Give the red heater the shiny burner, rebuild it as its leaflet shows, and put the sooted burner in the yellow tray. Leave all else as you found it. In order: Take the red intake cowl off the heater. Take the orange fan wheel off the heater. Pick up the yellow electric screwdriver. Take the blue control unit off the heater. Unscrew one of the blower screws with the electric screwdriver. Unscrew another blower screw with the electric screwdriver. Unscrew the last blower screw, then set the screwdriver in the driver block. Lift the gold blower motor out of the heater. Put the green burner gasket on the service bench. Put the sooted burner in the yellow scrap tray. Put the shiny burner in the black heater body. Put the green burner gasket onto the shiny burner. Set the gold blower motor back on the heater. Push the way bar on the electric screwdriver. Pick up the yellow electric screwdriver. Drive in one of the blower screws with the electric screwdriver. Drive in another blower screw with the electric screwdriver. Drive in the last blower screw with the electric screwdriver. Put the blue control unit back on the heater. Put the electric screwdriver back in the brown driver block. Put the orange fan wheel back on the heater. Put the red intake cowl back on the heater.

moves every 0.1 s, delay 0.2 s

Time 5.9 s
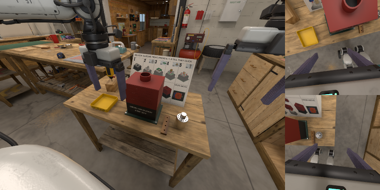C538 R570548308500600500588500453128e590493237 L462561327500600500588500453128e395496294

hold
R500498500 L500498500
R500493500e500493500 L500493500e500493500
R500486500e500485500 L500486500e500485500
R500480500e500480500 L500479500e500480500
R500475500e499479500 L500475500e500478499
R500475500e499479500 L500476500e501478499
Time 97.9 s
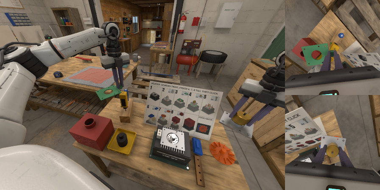C538 R604588315500600500568500427049e604517240 L468575361500600500583500556013e408526319

L544498470500511499500
L544501470499512499500
L543502471499512500500e529493507
L544503471500512500500e531493506
L544504470500512499500e533496505
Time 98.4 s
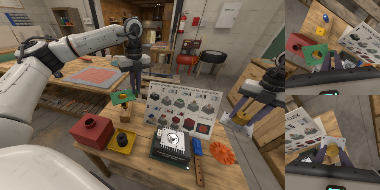C538 R604588315500600500568500427049e604517240 L492574345499600500593501536013e422523324

L543506470500512499500e534498504
R500498500 L543507471500511499500e538499503
L543508471499511500500e539500501
L543510471499512500500e540501499
L542513471500512499500
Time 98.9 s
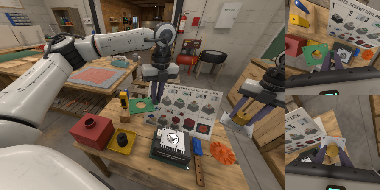C538 R604588315500600500568500427049e604517240 L514577330500600500599500517013e438521326

L541515472500512499500
L541519473500512499500
L539522474500511499500
L535526476500511499500
L530530480501511499500
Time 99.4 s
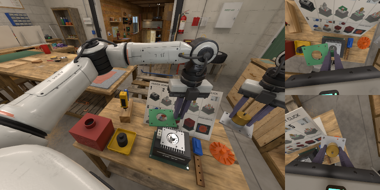C538 R604589315500600500568500427049e604517240 L539587313499600500600500492013e465525322

L523535484501510500500
L517536488500509500500
L510533493500508499500
L505526497500506499500
L501514498
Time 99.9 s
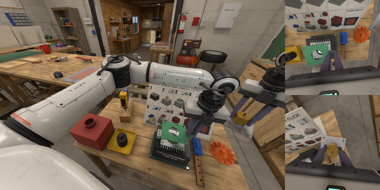C538 R604589315500600500568500427049e604517240 L551604305499600500597501475013e476533319

L500504499500501500500
hold
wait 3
L499499501
hold
hold
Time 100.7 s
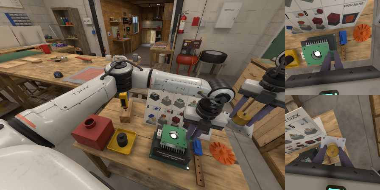C538 R604589315500600500568500427049e604517240 L551609305500600500596500471013e477537319

L500499499
hold
L500500499
L500505500
L500510500
L500511500
L500511500
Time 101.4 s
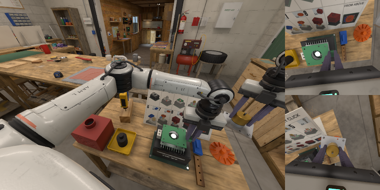C538 R604589315500600500568500427049e604517240 L551611305500600500596500471013e478538319

L499511500
L499511500
L500507500
hold
hold
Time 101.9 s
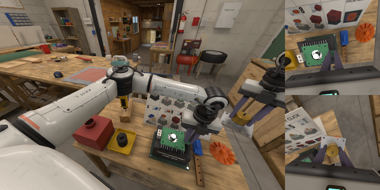C538 R604589315500600500568500427049e604517240 L551617305500600500596500471013e478540319

hold
hold
L500500499500500500523
hold
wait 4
L499494500
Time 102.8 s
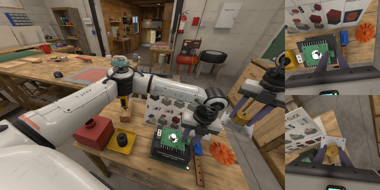C538 R604589315500600500568500427049e604517240 L551617305500600500596500471036e478541318

L499482501
L495472504500499500540
L487469509500498500500
L478471515500498500500
L469474522500497500500
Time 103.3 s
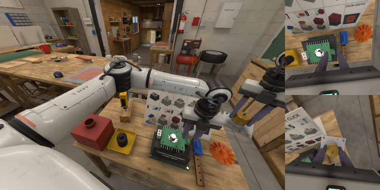C538 R604589315500600500568500427049e604517240 L550608306500600500596500472036e476537319

R493500500500499500500 L463479526500497500500e462485512
R480502499500496500500 L460483528500497500500
R466504497500493500500 L459486529500497501500
R455506496500490500500 L459489529499497501500
R449508496500489501500e493495506 L459490529499497501500
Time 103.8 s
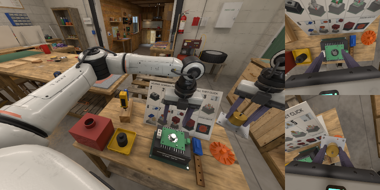C538 R598589314500600500571500430049e604516240 L531596319501600501597499477076e458529325

R448509496500489501500e490495510 L459490529500497501500
R448509496500489500500e488497512 L458489529500497500500
R448508496500489500500e486498514 L459489529500497500500
R447508496500489501500e484499516 L459490529500497501500
R448509496500489501500e482500517 L459490529500497501500
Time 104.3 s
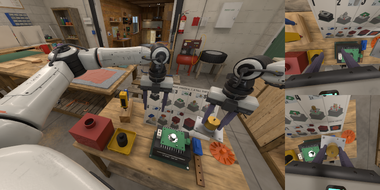C538 R570595312501600500584500446049e600514243 L508590335501600500598499483076e435528327

R449509496500489500500e479501518 L459490529501497501500
R448508496500489500500e477502519 L459489529501497501500
R454507496500490501500e478502517 L459490529500497500500
R465505497500492501500 L459490530500497500500
R479503499500495501500 L461492528500497501500
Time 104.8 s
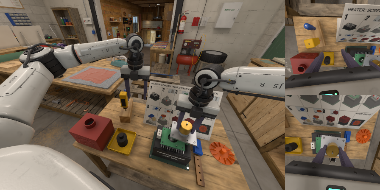C538 R542600310501600500594499465049e589515253 L486584352500600500599500488076e418528324

R491500500 L463497526500497501500
R499499500 L471504521
L482510513501498501500
L492510506
hold
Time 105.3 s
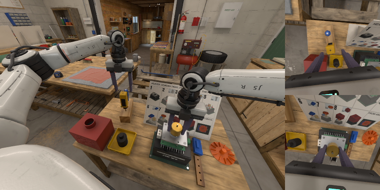C538 R534602310500600500596500471049e584515257 L467583365500600499600500493076e409529320

hold
L500500499
hold
R500502500 L500506500
R500508499500501499500 L500517500
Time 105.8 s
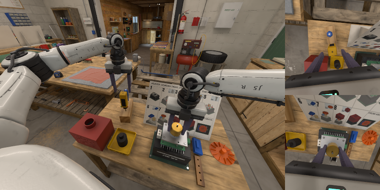C538 R534602310500600500596500471049e584515257 L466585366500600500600500494076e408530320

R500512499 L499529500
R499511500 L500537500500500499500
R500509500 L500541500
R500509500 L500542500e500511501
R500508500 L500540500500500500500e501509501
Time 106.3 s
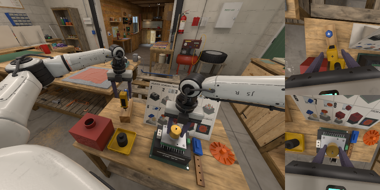C538 R534607310501600500595499470049e584518258 L466599366500600500600500494076e406535320

R501503502 L500535500
L501526500
R498499501 L505515500
R497499499 L509506499
R498499498 L511502499
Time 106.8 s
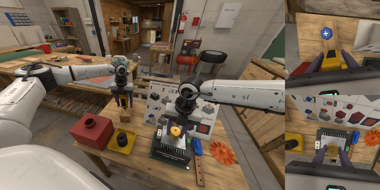C538 R534610310500600500595499470049e583520258 L466618366500600500600500494076e407540320

R499499497 L509500499
R500499497
R502499498 L498497500
R503499499 L493494500
R502499500 L491492500
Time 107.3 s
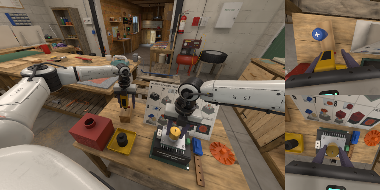C538 R534610309500600501595500470049e584519258 L470618366500600500600500494076e409541322

R501499502 L490491501
L492493501500500500460
R500500500 L497497500500500500460
R500500499 L500499500500500500460
R500500499 L500500500
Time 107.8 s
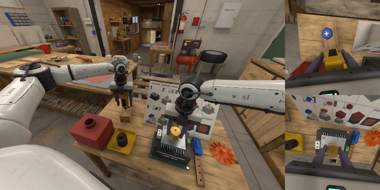C538 R534610310500600500595500470049e584520258 L466615366500600500600500494076e406540320

L500500500500500500460
R500500499 L500500500499500500460
L500500500499500500490
L500500499500500500490
L500500499500500500490
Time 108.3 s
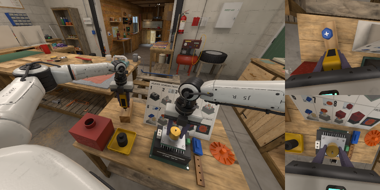C538 R534610310500600500595500470049e584520258 L466615366500600499600500494042e407540320

hold
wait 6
L500501499
hold
hold
R500501500500500500527
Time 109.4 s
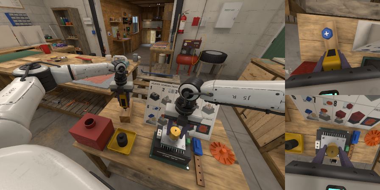C538 R534610310500600500595500470049e584520258 L466615366500600500600500494042e406540320

hold
hold
R500501500
hold
hold
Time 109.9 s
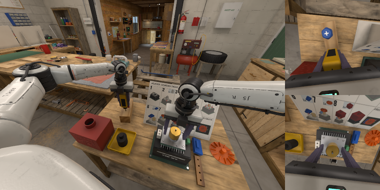C538 R534611310500600500595500470076e584520258 L466615366500600500600500494042e406540320

L500494500
L500482500
L501466500
L501453499
L501451498
L503458496500501500500
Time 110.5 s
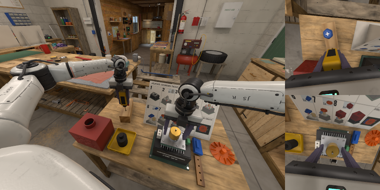C538 R534611310500600500595500470076e584520258 L466608366500600499600500494042e406538320

R500493500 L510466490500502500500
R500482500 L519471480500503500500e506486501
R500471500 L525477472500504501500
R500463499 L530483466500504500500
R504466500501500501460 L533489463500504500500
